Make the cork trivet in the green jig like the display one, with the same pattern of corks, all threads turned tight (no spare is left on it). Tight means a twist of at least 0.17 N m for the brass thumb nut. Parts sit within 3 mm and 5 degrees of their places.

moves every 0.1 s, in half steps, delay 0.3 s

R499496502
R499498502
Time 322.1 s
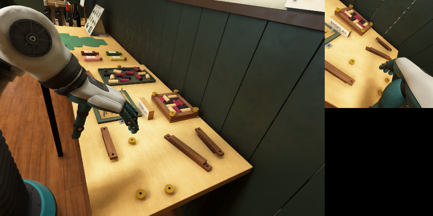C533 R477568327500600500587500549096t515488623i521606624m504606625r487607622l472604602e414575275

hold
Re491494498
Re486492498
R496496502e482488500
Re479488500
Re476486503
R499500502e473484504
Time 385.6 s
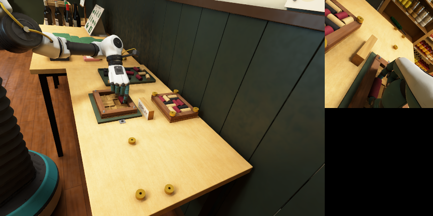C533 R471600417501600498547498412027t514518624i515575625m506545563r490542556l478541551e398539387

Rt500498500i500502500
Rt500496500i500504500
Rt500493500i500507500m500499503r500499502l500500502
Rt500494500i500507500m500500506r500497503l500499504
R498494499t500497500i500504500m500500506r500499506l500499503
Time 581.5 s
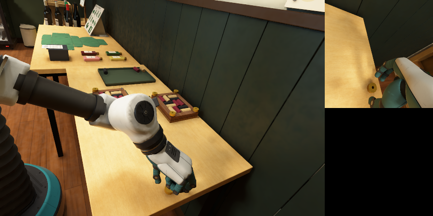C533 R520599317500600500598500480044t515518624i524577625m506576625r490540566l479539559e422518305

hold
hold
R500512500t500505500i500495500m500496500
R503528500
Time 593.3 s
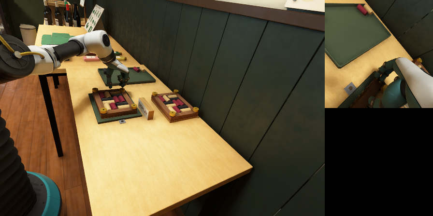C533 R463595433495600494570508571044t515518624i524576625m506577625r490540566l479539559e417543344

R456498568
R421494525
R454494480
R516496459
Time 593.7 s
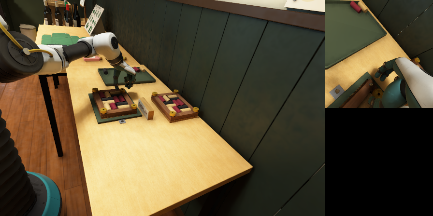C533 R465596439494600494570508571044t515518624i524576625m506577625r490540566l479539559e416543351

R551498446
R548498452
R530498507
R508500565
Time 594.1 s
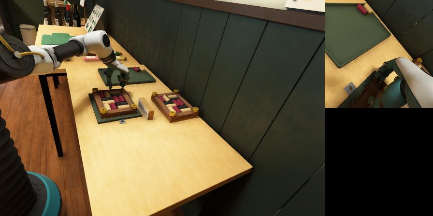C533 R462595435495600494570508571044t515518624i524576625m506577625r490540566l479539559e414544347

R457498566
R423494524
R453494481
R513494459
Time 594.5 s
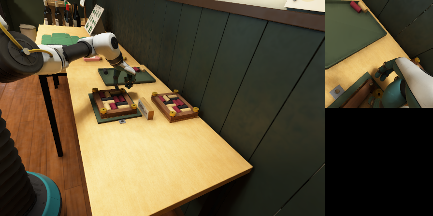C533 R465596439494600494570508571044t515518624i524576625m506577625r490540566l479539559e416543351

R551496446
R550498450
R532500509
R508502565
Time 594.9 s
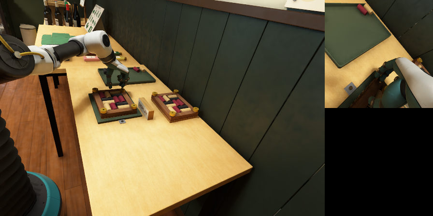C533 R463595433495600494570508571044t515518624i524576625m506577625r490540566l479539559e417543344

R456498568
R420494524
R454494480
R516494459
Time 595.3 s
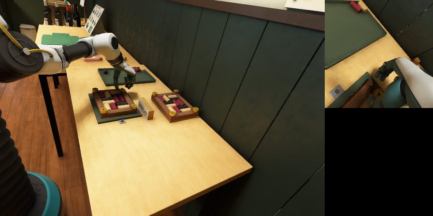C533 R465596439494600494570508571044t515518624i524576625m506577625r490540566l479539559e416544351

R551496446
R548498452
R532500509
R507500566
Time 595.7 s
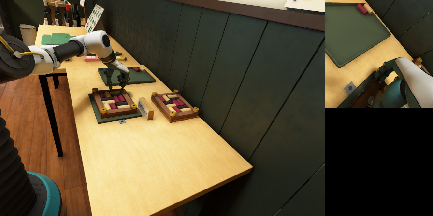C533 R463595433495600494570508571044t515518624i524576625m506577625r490540566l479539559e417543344

R456498568
R421494522
R454494480
R515496460
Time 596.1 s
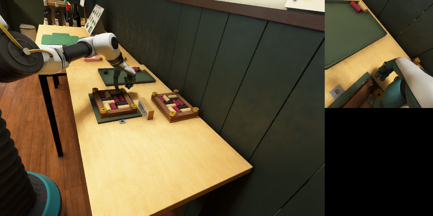C533 R467596438494600494570508571044t515518624i524576625m506577625r490540566l479539559e419542348

R551498446
R548498452
R533498507
R508500565
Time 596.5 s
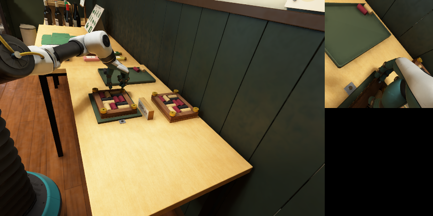C533 R462596435495600494570508571044t515518624i524576625m506577625r490540566l479539559e414544347

R456498565
R420494524
R453494481
R515494460
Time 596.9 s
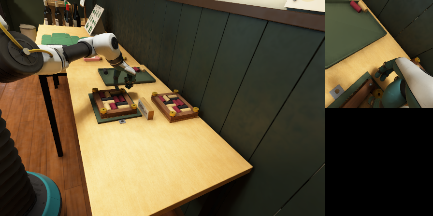C533 R465596439494600494570508571044t515518624i524576625m506577625r490540566l479539559e416543351

R551498446
R550498450
R536500494
R521500546
